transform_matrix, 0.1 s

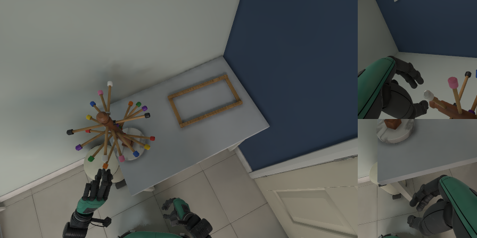R 408 -92 86, -31 62 -72, 94 7 -34, 14, tips 15 32 125, 24 61 126, 6 61 125, -10 40 66, -21 39 59. L 533 114 349, 100 -2 4, 4 67 -74, 30, tips 14 -24 124, 24 -69 125, 7 -69 125, -10 -40 66, -21 -39 60. Base. Camera 481 -156 1079, 34 3 -94, 6 -100 -1
right matrix: 0.162 0.936 -0.312 0.408 0.781 0.071 0.620 -0.092 0.603 -0.344 -0.720 0.086; gripper: 0.014; thumb: 0.015 0.032 0.125; index: 0.024 0.061 0.126; middle: 0.006 0.061 0.125; ring: -0.010 0.040 0.066; little: -0.021 0.039 0.059
left matrix: 0.012 0.039 0.999 0.533 -0.738 0.675 -0.018 0.114 -0.675 -0.737 0.037 0.349; gripper: 0.030; thumb: 0.014 -0.024 0.124; index: 0.024 -0.069 0.125; middle: 0.007 -0.069 0.125; ring: -0.010 -0.040 0.066; little: -0.021 -0.039 0.060
base: 0.000 0.000 0.000

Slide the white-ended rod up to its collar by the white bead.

right matrix: 0.162 0.936 -0.312 0.408 0.781 0.072 0.621 -0.093 0.604 -0.344 -0.719 0.085; index: 0.024 0.062 0.126
left matrix: 0.068 -0.066 0.995 0.553 -0.711 0.697 0.095 0.110 -0.700 -0.714 0.001 0.357; thumb: 0.015 -0.025 0.124; little: -0.021 -0.039 0.059
